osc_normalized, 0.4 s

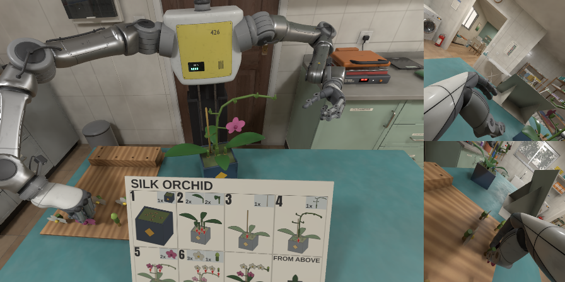R 652 -403 49, 3 1 -100, 14 99 1, 2, tips 16 35 134, 18 59 136, 7 47 71, -11 45 63. L 423 351 201, 34 -90 -26, -93 -36 0, 61, tips 12 -12 134, 25 -90 135, 6 -89 135, -11 -44 71. Base. Camera 1025 -40 593, -78 4 -63, 8 100 -5

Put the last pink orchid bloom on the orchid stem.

[0.002, 0.005, 0.148, 0.000, 0.000, 0.000, 1.00, 0.000, 0.007, -0.005, -0.001, -0.009, -0.004, 0.000, 0.007, -0.011, 0.000, 0.005, -0.012, 0.000, 0.000, 0.000, 0.000, 0.000, 0.000, -0.18, 0.000, 0.000, 0.000, 0.000, 0.000, 0.000, 0.000, 0.000, 0.000, 0.000, 0.000, 0.000, 0.000, 0.000, 0.000]
